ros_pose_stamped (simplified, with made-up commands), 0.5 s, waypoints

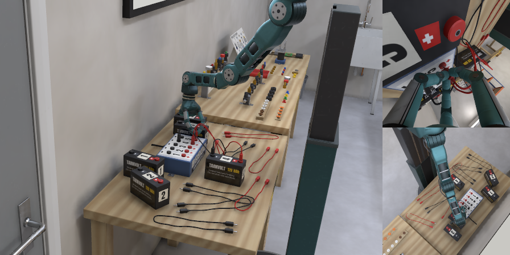R 412 -98 104, -44 60 -67, -54 42 73, 4, tips 0 -2 149, 12 7 151, -12 7 151. Base. Camera -56 1632 888, 25 -89 -39, -95 -30 6
pose: {position: {x: 0.4119, y: -0.0985, z: 0.1043}, orientation: {x: 0.364, y: -0.837, z: -0.398, w: 0.090}}
gripper: {position: 0.0035}
thumb: {thumb_x: 0.0000, thumb_y: -0.0022, thumb_z: 0.1487}
index: {index_x: 0.0122, index_y: 0.0071, index_z: 0.1511}
middle: {middle_x: -0.0120, middle_y: 0.0069, middle_z: 0.1511}
base: {forward: 0.0000, left: 0.0000, turn_left: 0.000}

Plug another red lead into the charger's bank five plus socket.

pose: {position: {x: 0.4107, y: -0.0970, z: 0.0995}, orientation: {x: 0.364, y: -0.837, z: -0.399, w: 0.091}}
gripper: {position: 0.0000}
thumb: {thumb_x: 0.0000, thumb_y: 0.0007, thumb_z: 0.1474}
index: {index_x: -0.0058, index_y: 0.0021, index_z: 0.1418}
middle: {middle_x: 0.0050, middle_y: 0.0009, middle_z: 0.1421}
